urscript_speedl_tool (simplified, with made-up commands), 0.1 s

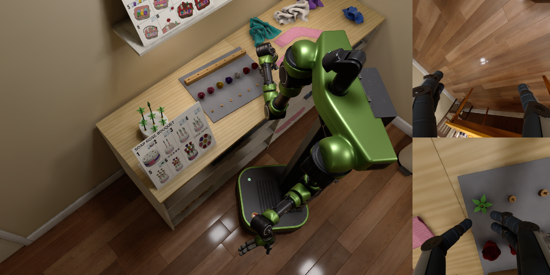R 389 1480 1244, -2 100 -1, -88 -2 -48, 32, tips 0 -25 146, 12 24 147, -12 24 147. L 250 1562 190, -30 88 -37, 94 33 2, 126, tips 0 75 145, 12 -74 147, -12 -74 147. Base. Camera 2367, 1 88 47, 100 -1 0

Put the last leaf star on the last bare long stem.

right: speedl(in_tool([0.050, 0.007, 0.047, 0.00, 0.00, 0.00]), a=5)
right: rq_move(191)
right: set_thumb([0.000, 0.000, 0.000])
right: set_index([0.000, 0.000, 0.000])
right: set_middle([0.000, 0.000, 0.000])
left: speedl(in_tool([0.000, 0.000, 0.000, 0.00, 0.00, 0.00]), a=5)
left: rq_move(0)
left: set_thumb([0.000, 0.000, 0.000])
left: set_index([0.000, 0.000, 0.000])
left: set_middle([0.000, 0.000, 0.000])
set_base([0.000, 0.000, 0.00])
